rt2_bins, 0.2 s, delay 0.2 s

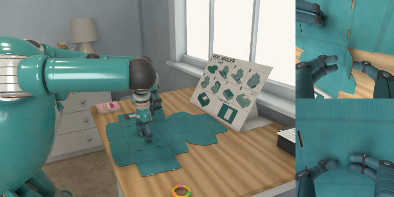R 464 -46 0, 1 0 -100, 1 100 0, 24, tips 0 -23 127, 12 19 128, -12 19 128. L 570 96 54, 0 -37 -93, 1 93 -37, 29, tips 0 23 129, 12 -23 131, -12 -23 131. Base. Camera 179 -933 524, 31 89 -34, 93 -35 -7

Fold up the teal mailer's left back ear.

0 128 128 128 128 128 128 199 128 128 128 128 128 128 128 128 128 129 114 114 131 128 127 206 128 129 129 128 128 128 128 128 128 128 128 128
